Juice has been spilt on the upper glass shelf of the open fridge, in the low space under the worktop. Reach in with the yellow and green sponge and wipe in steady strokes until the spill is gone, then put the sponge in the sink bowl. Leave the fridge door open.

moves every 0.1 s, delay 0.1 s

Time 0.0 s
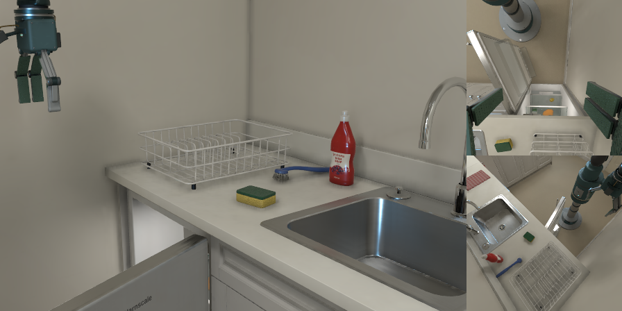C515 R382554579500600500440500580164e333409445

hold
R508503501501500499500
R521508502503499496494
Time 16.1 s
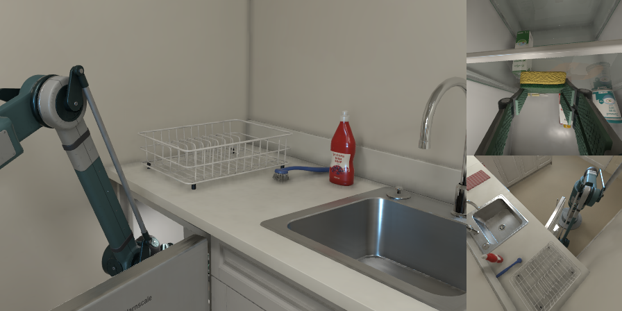C515 R491714662575554539454500589073e395549561

R512500507
R501501518499502500500
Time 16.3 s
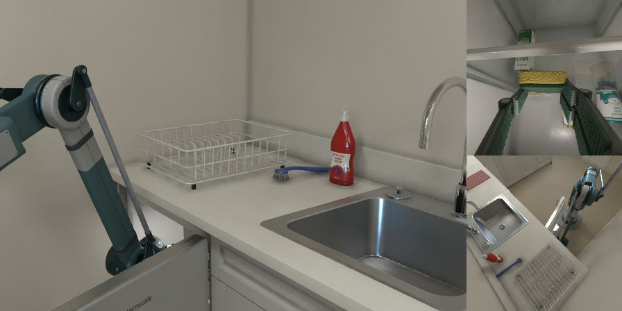C515 R494714661575554539454500589073e397548560

R489501523
R482500526501501499500
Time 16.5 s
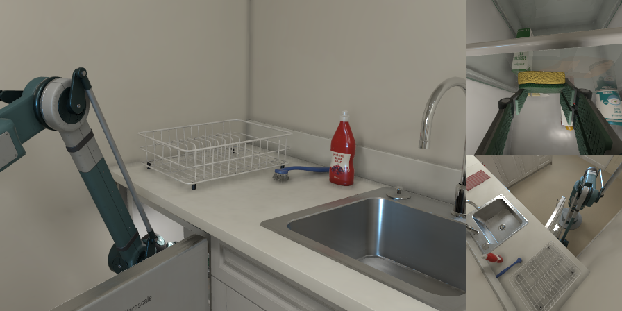C515 R493714665575555537455500589073e397550561

R481500525501501499500
R480500526
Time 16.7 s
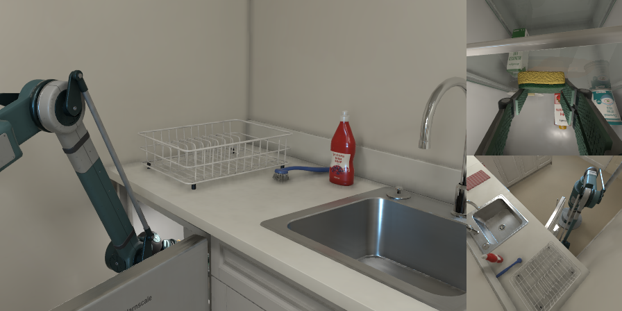C515 R489714671576554537456500590073e394552563

R481500527
R481501526501500499500
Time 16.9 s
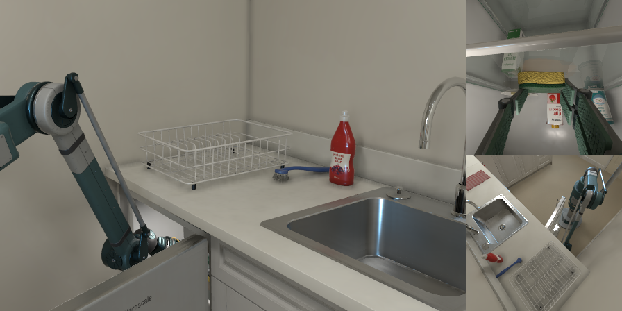C515 R485714676576554536457501590073e390553565

R481499525501501499500
R483493522
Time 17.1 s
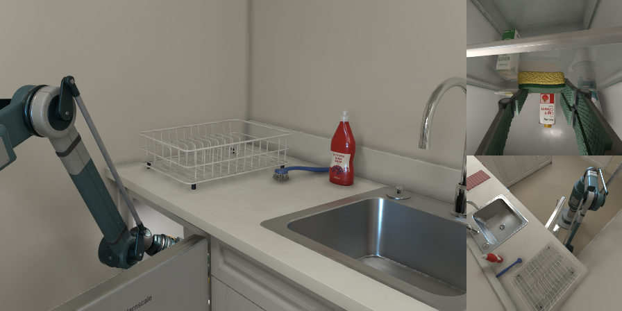C515 R481714682577553536457501590073e387555567

R487487518
R492481511
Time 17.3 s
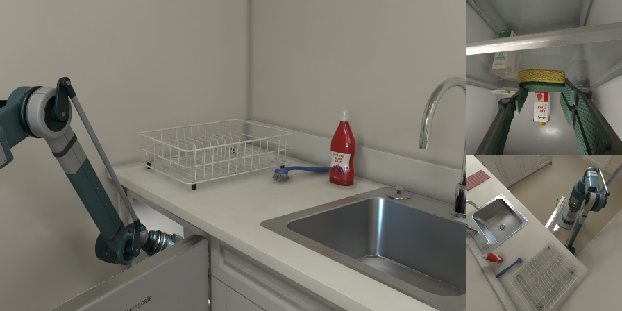C515 R478712686577553535458501591073e384556569

R495479506
R497485503
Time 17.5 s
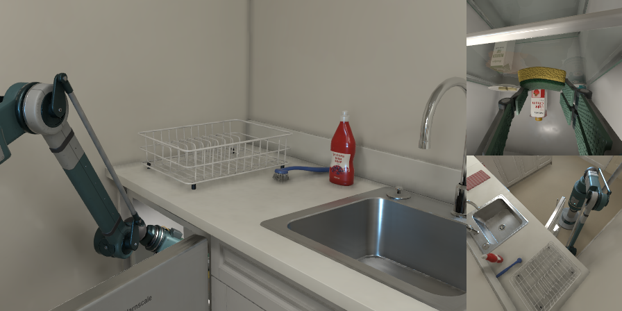C515 R476708688577553535458501591073e382554569

hold
hold
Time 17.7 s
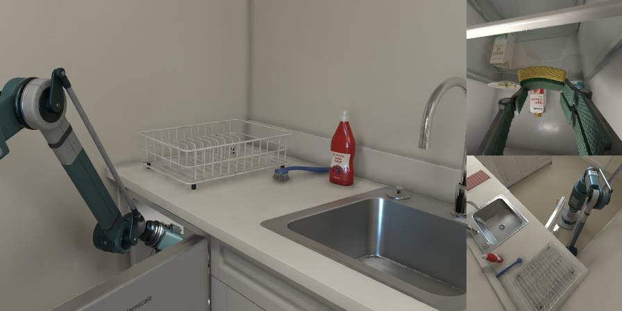C515 R476705689577553536458500591073e381551568

hold
R494495488501499499500
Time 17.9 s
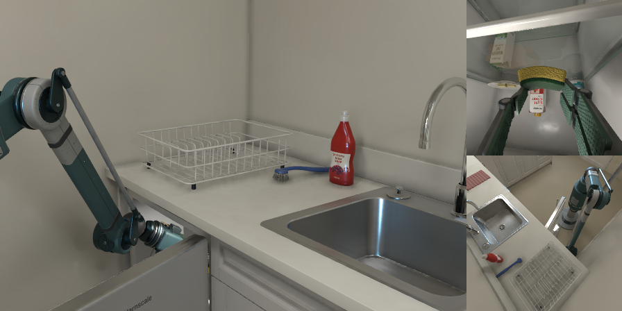C515 R476705689577553536457500591073e381551568

R487489476
R480483466500498500500
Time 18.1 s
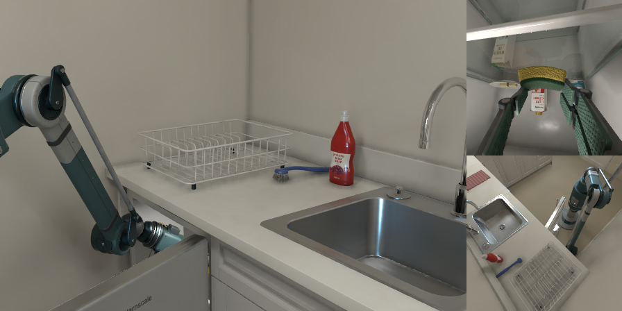C515 R474704685577552537457500590073e381549568

R477482461500497500500
R476478458500497500500
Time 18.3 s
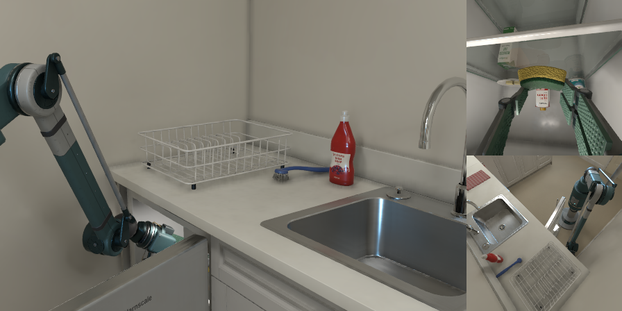C515 R469700677576551539455500589073e380542565

R477477458499498500500
R478474458498498501500
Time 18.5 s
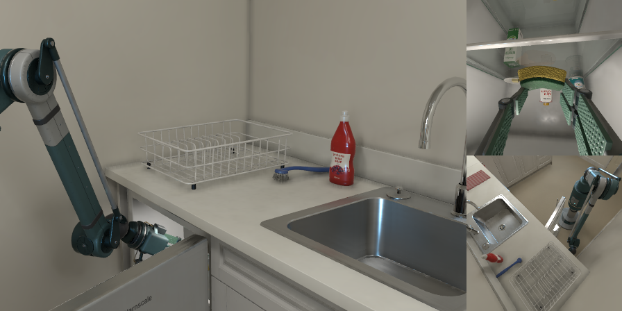C515 R464695668575551541452499588073e378534562

R478474459498498502500
R479473459499498502500
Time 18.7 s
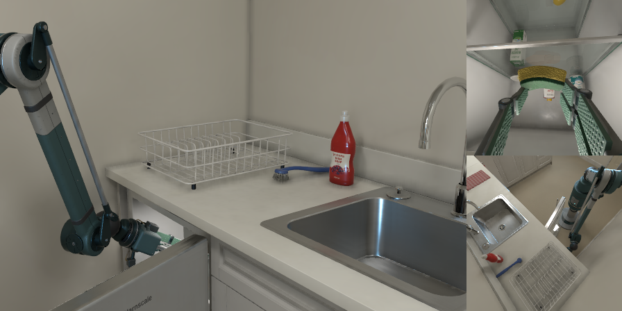C515 R459689659574552543450500587073e377525558

R479472459499499502500
R480471459498499502500
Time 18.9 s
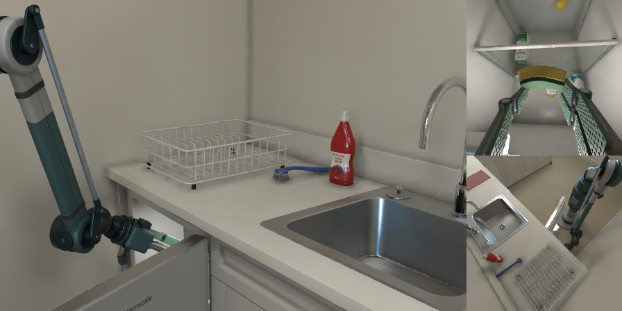C515 R455683649573553544449499586073e375516553

R480470460498498502500
R481469460498498502500
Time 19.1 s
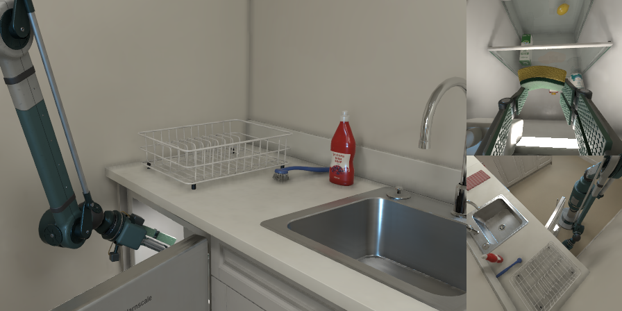C515 R450677641571554544447499585073e373507547

R482468461498498502500
R484468461498498502500
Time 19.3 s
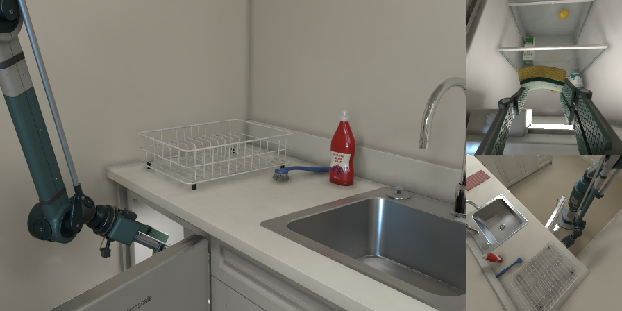C515 R446670632569556545446500584073e370498540

R485467461498498502500
R486466461499498502500
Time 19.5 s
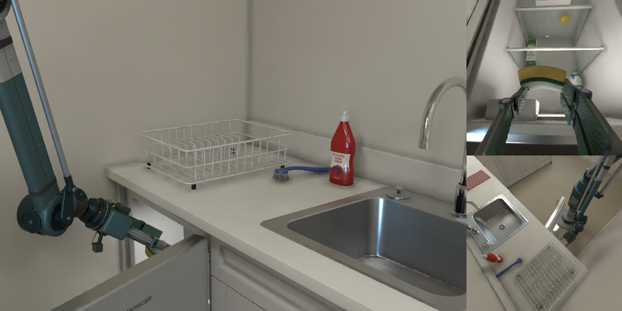C515 R442663623568558546444500583073e368490532

R488464462499498502500
R491463464498498501500
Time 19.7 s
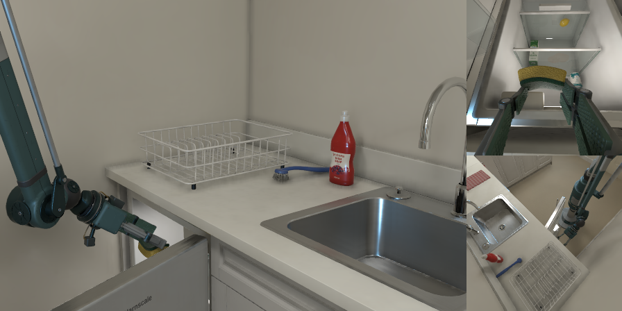C515 R439655614566560546443499582073e365481522

R493464465498499501500
R498463467499499501500
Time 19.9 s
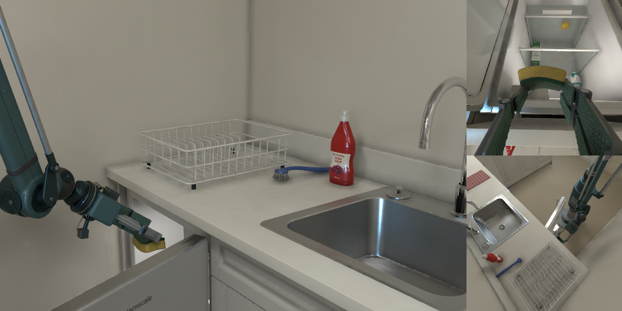C515 R437647607564562546441500581073e362473511

R502462469499499501500
R506461471499499501500
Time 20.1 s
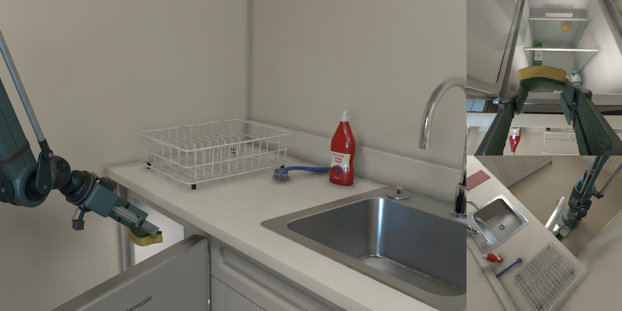C515 R437638599562563546441500580073e358465499

R510460472500500501500
R516460472500500500500
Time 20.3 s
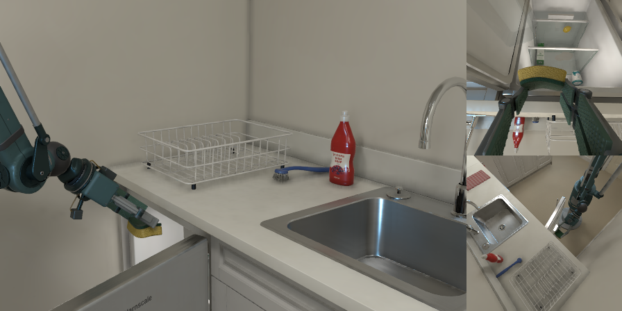C515 R439630593561565546440500580073e354459485

R522461472499500500500
R528463474499500500500
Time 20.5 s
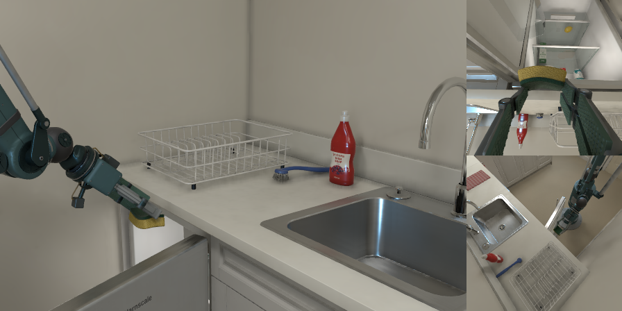C515 R442621587559567545440500580073e350455472

R533466475500501500500
R539471477500501499500
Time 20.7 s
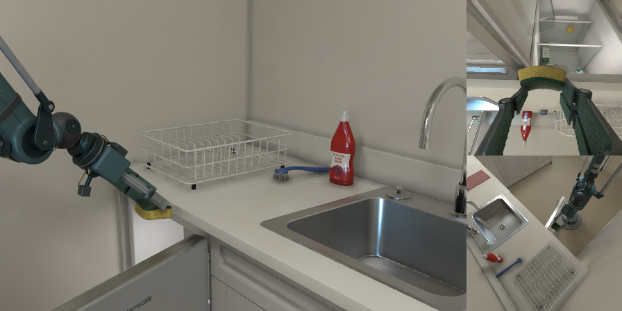C515 R449613581558568545439500579073e346452461

R544475479500501499500
R548480482499502499500
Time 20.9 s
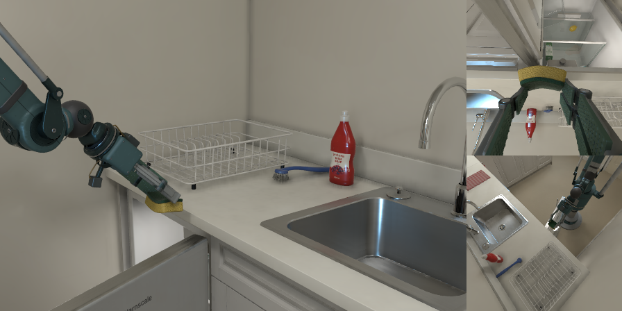C515 R457607576557569544439499579073e343451454

R551485484499502499500
R553490486
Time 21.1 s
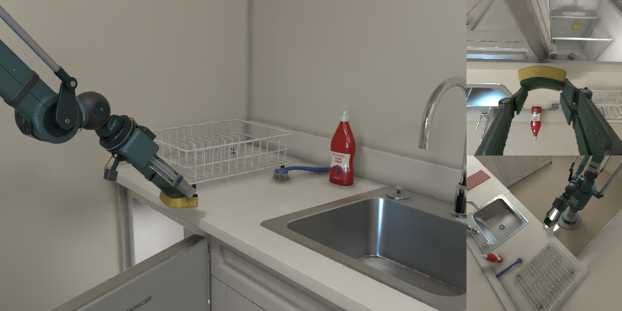C515 R467603572556570543440499580073e343450452

R554493487500502499500
R554496489499502499500
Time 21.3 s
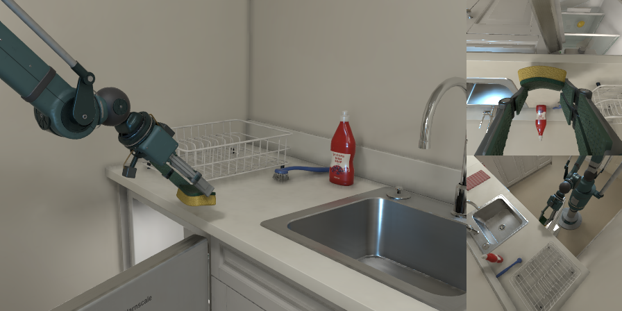C515 R479601569556570543440499580073e346451453

R555498490499502499500
R555499491499502499500
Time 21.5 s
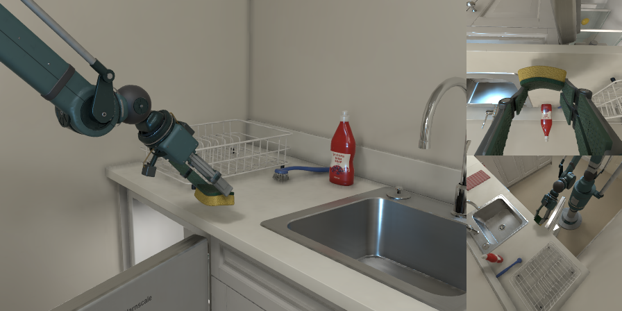C515 R491600567556571543440499580073e351452455

R555500492499502499500
R555501493499502499500
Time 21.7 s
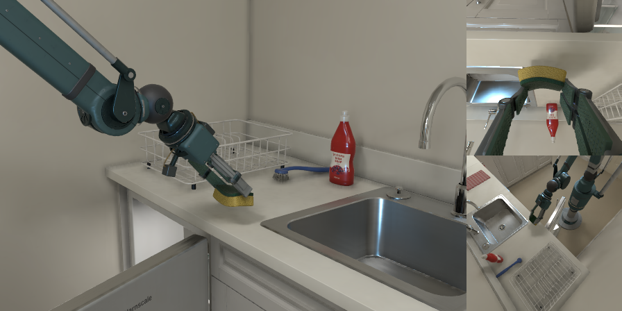C515 R502600565556572542441499580073e357453458

R555503493499502500500
R555503493
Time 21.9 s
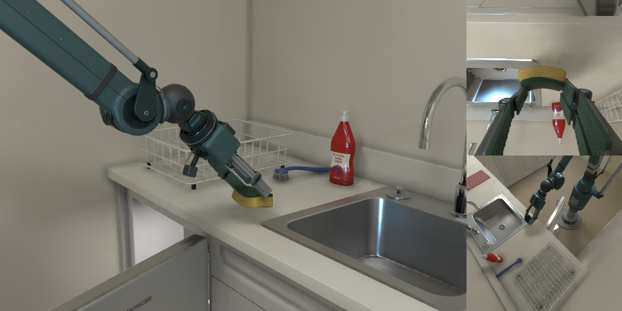C515 R514600564556572541441499581073e364455460

R556503494499502499500
R556504494499502499500
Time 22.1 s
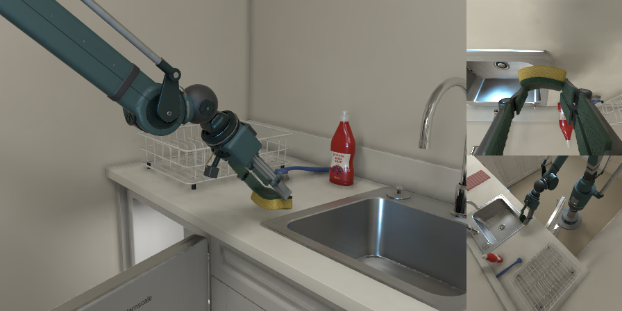C515 R526600562555573541441499581073e371457463

R555505494
R555504495500502499500
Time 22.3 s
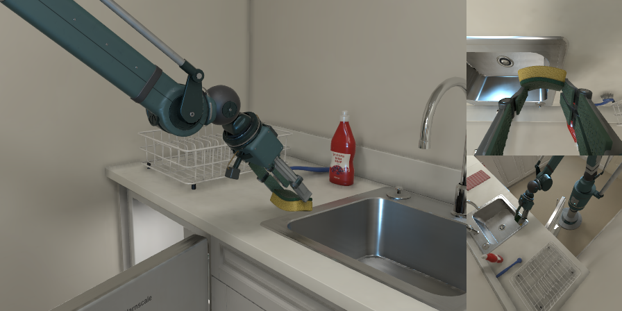C515 R538601561555573540442500582073e379460465

R555505496499502500500
R556505495
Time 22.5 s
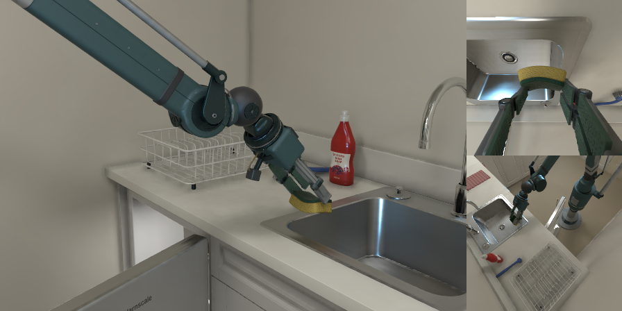C515 R549602560555574539443499582073e387464467

R555504496
R548504497500502499500
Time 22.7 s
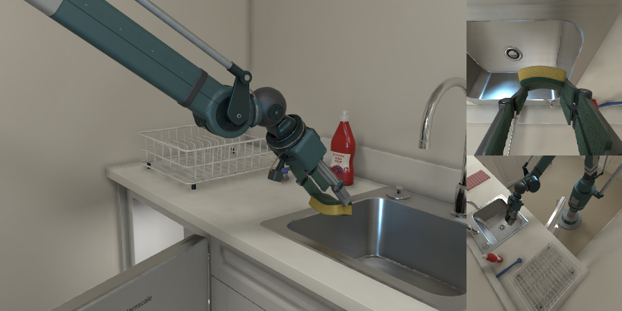C515 R561603559555574538443499582073e395468469

R537504497
R523501498
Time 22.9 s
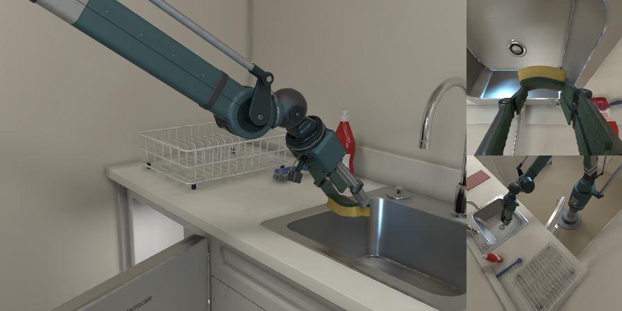C515 R571604559555575538444499583073e402472471

R511501499
hold
